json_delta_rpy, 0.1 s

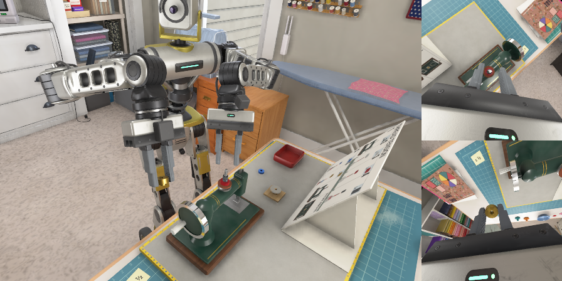R 585 -332 1159, 44 -9 -89, -12 98 -16, 27. L 564 -150 1122, 44 -32 -84, -59 -81 0, 33. Base. Camera 967 -491 1519, -68 49 -55, 55 83 6

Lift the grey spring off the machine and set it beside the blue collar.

{"right": {"grip": 0.16}, "left": {"position": {"x": -0.1, "y": -0.2, "z": -7.0}}}
